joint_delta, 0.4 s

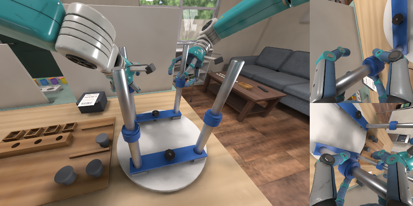R joints 84 33 -112 41 -10 83 105, 523 -156 1013, -39 65 -65, 35 76 54, 64, tips 0 -39 123, 39 0 123, 0 39 123, -39 0 123. L joints 83 30 -96 105 27 -68 149, 525 31 1013, 74 -16 -65, -59 -62 -52, 64, tips 0 39 123, 39 0 123, 0 -38 123, -39 0 123. Torso joints 561. Base. Head -8 36. Camera 163 -12 1171, 80 -11 -59, -14 -99 0

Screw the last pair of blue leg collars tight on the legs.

R498488500476496523490497t500503500i497500500m500497500r503500500 L498491505494506479509498t500498500i497500500m500503500r503500500
